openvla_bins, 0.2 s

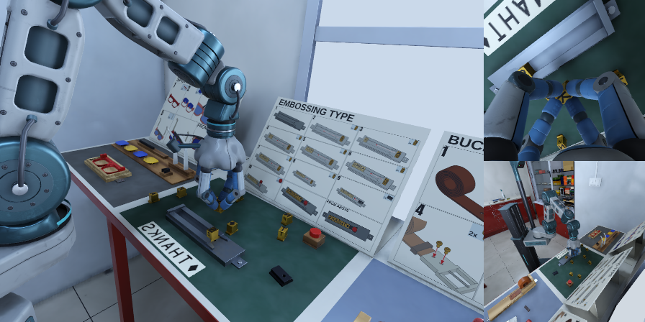R -54 91 645, -6 92 38, 55 -29 79, 12, tips 0 -16 154, 17 0 156, 0 15 155, -17 0 156. Base. Camera 401, 7 -92 -38

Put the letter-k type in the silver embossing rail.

135 137 106 132 64 102 0 128 128 128 128 128 128 128 128 128 128 128 128 128 128 128
